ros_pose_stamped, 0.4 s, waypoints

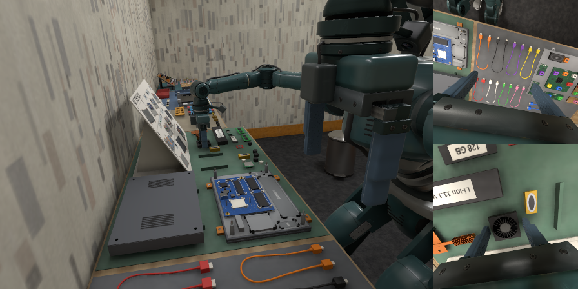R 490 -426 23, 0 1 -100, -3 100 1, 66. L 398 325 266, 0 0 -100, 0 100 0, 110. Base. Camera 570 576 407, -12 -92 -37, -99 15 -5
right_pose: {position: {x: 0.4901, y: -0.4263, z: 0.0225}, orientation: {x: -0.014, y: 1.000, z: 0.003, w: 0.002}}
right_gripper: {position: 0.0659}
left_pose: {position: {x: 0.3977, y: 0.3252, z: 0.2657}, orientation: {x: -0.001, y: 1.000, z: 0.000, w: 0.000}}
left_gripper: {position: 0.1100}
base: {forward: 0.0000, left: 0.0000, turn_left: 0.000}

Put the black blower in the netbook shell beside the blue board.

right_pose: {position: {x: 0.4901, y: -0.4264, z: 0.0227}, orientation: {x: -0.014, y: 1.000, z: 0.003, w: 0.002}}
right_gripper: {position: 0.0507}
left_pose: {position: {x: 0.3977, y: 0.3251, z: 0.2658}, orientation: {x: 0.000, y: 1.000, z: 0.000, w: 0.000}}
base: {forward: -0.0002, left: -0.0002, turn_left: 0.000}
